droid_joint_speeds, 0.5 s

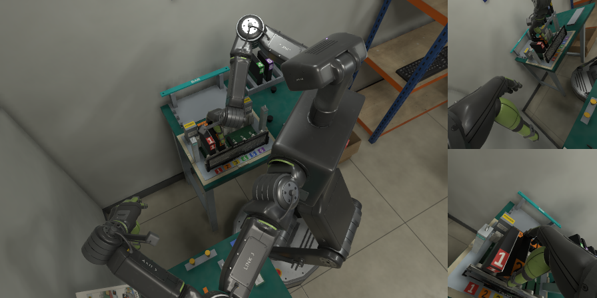R joints 104 6 -115 120 -111 93 -32, 377 -22 127, 1 2 -100, 84 -54 0, 96, tips 14 -8 124, 21 107 124, 4 105 125, -12 98 122, -28 98 105. L joints 134 97 -114 98 -61 89 127, 345 447 270, -1 -1 -100, -49 87 -1, 96, tips 15 12 123, 21 -106 124, 4 -106 125, -13 -107 122, -28 -104 102. Torso joints 463. Base. Camera -20 566 1136, 28 -45 -85, -87 -49 -2

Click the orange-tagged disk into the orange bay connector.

[0.00, 0.00, 0.01, 0.00, 0.01, 0.00, 0.00, 0.00, -0.003, -0.093, -0.018, 0.000, 0.058, -0.022, 0.000, 0.042, -0.011, 0.000, 0.032, -0.006, 0.000, 0.016, -0.010, 0.00, 0.00, 0.00, 0.00, 0.00, 0.00, 0.00, 0.00, 0.000, 0.000, 0.000, 0.000, 0.000, 0.000, 0.000, 0.000, 0.000, 0.000, 0.000, 0.000, 0.000, 0.000, 0.000, 0.001, 0.000, 0.000, 0.000]
